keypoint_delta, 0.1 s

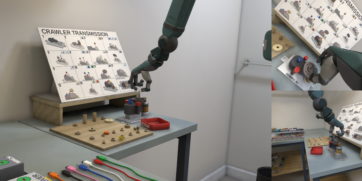R 25 225 1288, 0 100 2, -77 -2 63, 11, tips 17 28 106, 18 65 107, 6 43 73. Base. Camera 336, 1 17 99, 100 -5 0

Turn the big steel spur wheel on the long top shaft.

R498516498510500505501500508t500500501i499502501m500500501 B500500500
